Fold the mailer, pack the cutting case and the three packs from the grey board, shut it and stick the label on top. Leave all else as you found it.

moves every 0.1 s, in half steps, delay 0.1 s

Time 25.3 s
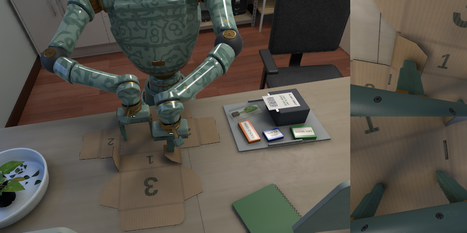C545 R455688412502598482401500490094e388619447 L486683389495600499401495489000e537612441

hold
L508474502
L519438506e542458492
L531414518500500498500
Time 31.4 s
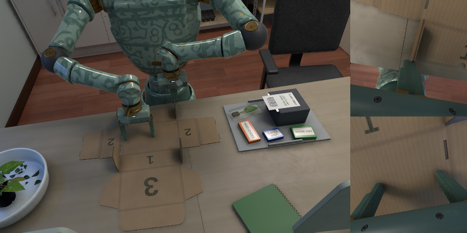C545 R455688412502598482401500490094e388619447 L489679450501600494400500490000e558608444

L506466450
L506474442
L506484438
L507498434
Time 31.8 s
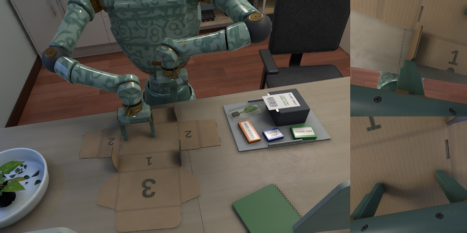C545 R456688411502598482400500491094e388619447 L490671442501600495400500490000e560601444

R499526504502498500500 L510510433
L509524436500498500500
L509534443506500501500
L509538455510500500500
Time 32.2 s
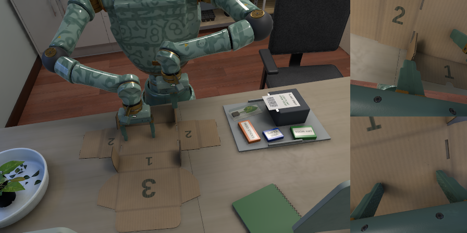C545 R456688411502598481400500491094e388619447 L490669429500600494400499490000e561599444

L508538461511500498500
L506536471509500498500
R499518504 L506530479
R499486506504498501500 L506526491
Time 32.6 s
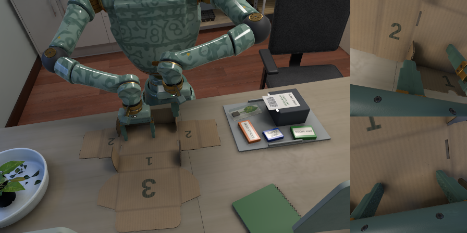C545 R456688411502598481400500491094e388619447 L491671421500600499400500490000e559601443

R502448513508498502500
R504408519506500499500
R506398530506500499500
R507410546508500502500
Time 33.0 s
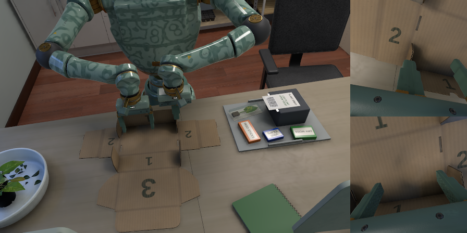C545 R456675415502599485400500491095e387612446 L492672419500600499401500490000e559602443

R508432561508500502500
R509464567508498502500
R508498563506500501500
R507526544506500501500
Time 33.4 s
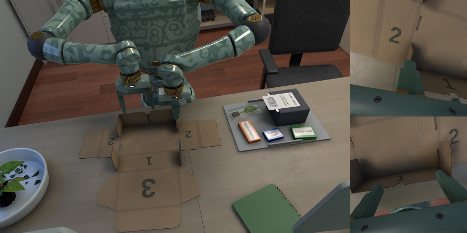C545 R458663427501599490400500490095e385602444 L492672419500600499401500490000e559602443

R506540522
R503540505
R501534496502500500500
R501524494
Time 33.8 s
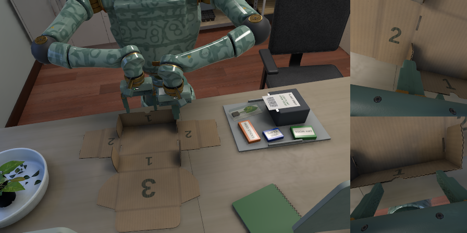C545 R459671431501600492400500490095e387606444 L492672419500600499401500490000e559602443

R500524492
R500526490
hold
hold
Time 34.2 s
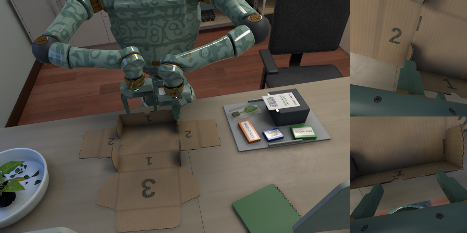C545 R459671430501600492400500490095e387607444 L492672419500600498400500490000e559602443

hold
L502484500506512501540
L504456491505526503540
L506446471503542505540
L506456462503556505540
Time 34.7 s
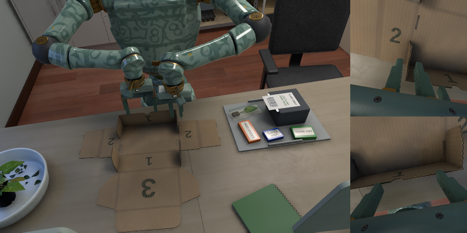C545 R459671430501600492400500490095e387607444 L492668419499600500400499499036e560600443

L505466454505562505534e489504496
L504474450505564505500e483510494
L503482445503564505500e475512493
L503488444501564504500
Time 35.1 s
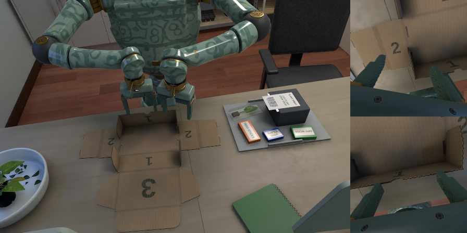C545 R459671430501600492400500490095e387607444 L494659410497600505409495542080e558600443

L504492442503562505500
L504496442503562505500
L504500442501564504500
L504506442501564504500
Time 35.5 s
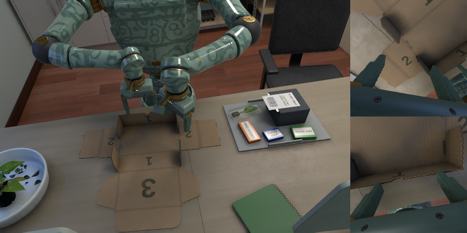C545 R459671430501600492400500490095e387607444 L494657398497599510438490578080e550602441

L502514441501562504500
L501526445501560504500
L500550457499546504500
L498572471500528502500
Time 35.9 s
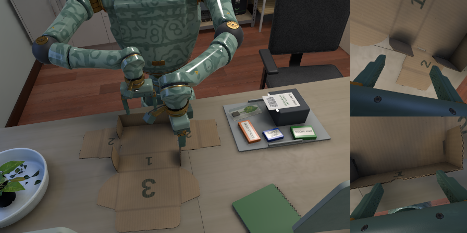C545 R459671430501600492400500490095e387607444 L495659387498599514480486597080e536604439

L499584485498514500500
L499584494
L500574498
L500560502
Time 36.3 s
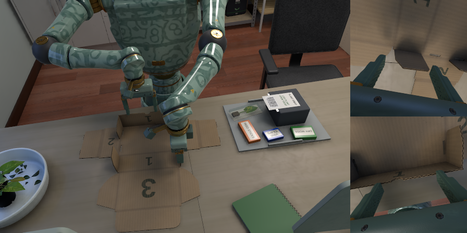C545 R459671430501600492400500491095e387607444 L495675384499599515494485599081e525611441

L498526510
L498492520
L500466529
L500458533
